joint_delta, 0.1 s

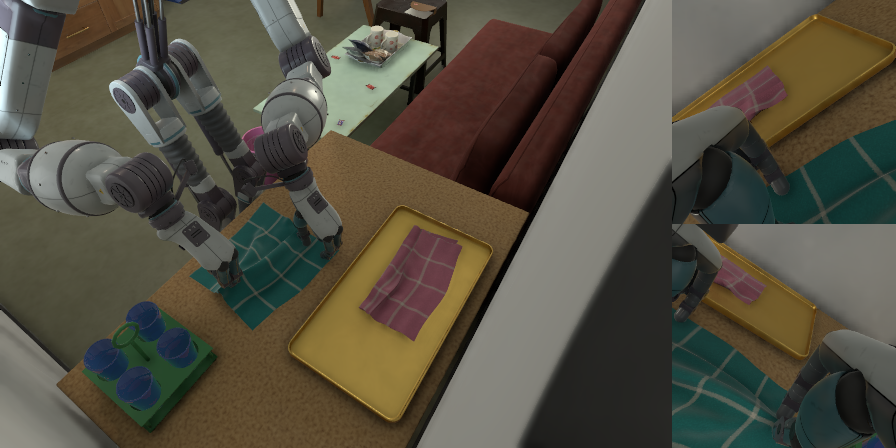R joints -7 33 19 125 29 -70 16, 462 -462 72, 0 0 -100, 99 -17 0, 0, tips 22 56 152, 24 75 155, 9 56 79. L joints 49 -3 -64 87 3 -86 56, 576 -281 22, -10 2 -99, -98 16 11, 19, tips 21 -27 153, 23 -80 154, 8 -54 93. Torso joints 526. Base. Camera 899 -771 811, -31 56 -77, 89 46 -2

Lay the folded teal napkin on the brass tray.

R501501500499501500500500t501510496i502487496m500500500 L503498503488503505496509t500500500i498482502m500500500 B500500500
